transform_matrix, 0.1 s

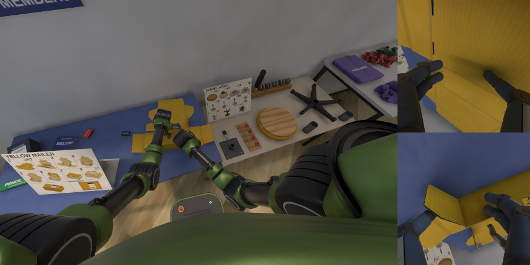R 468 -32 60, 30 15 -94, 24 94 23, 68, tips 0 -44 143, 12 42 145, -12 41 144. L 614 52 36, 16 -42 -89, -8 90 -44, 67, tips 0 42 143, 12 -42 144, -12 -42 144. Base. Camera 94 -12 903, 48 -10 -87, -20 -98 0
right matrix: -0.922 0.239 0.304 0.468 0.294 0.944 0.152 -0.032 -0.250 0.230 -0.941 0.060; gripper: 0.068; thumb: 0.000 -0.044 0.143; index: 0.012 0.042 0.145; middle: -0.012 0.041 0.144
left matrix: -0.984 -0.082 0.155 0.614 -0.141 0.896 -0.421 0.052 -0.105 -0.436 -0.894 0.036; gripper: 0.067; thumb: 0.000 0.042 0.143; index: 0.012 -0.042 0.144; middle: -0.012 -0.042 0.144
base: 0.000 0.000 0.000

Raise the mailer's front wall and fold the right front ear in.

right matrix: -0.923 0.239 0.303 0.469 0.293 0.945 0.148 -0.033 -0.251 0.225 -0.942 0.059; gripper: 0.067; thumb: 0.000 -0.044 0.144; middle: -0.012 0.039 0.144
left matrix: -0.986 -0.087 0.145 0.608 -0.144 0.880 -0.452 0.049 -0.088 -0.466 -0.880 0.021; gripper: 0.078; thumb: 0.000 0.053 0.144
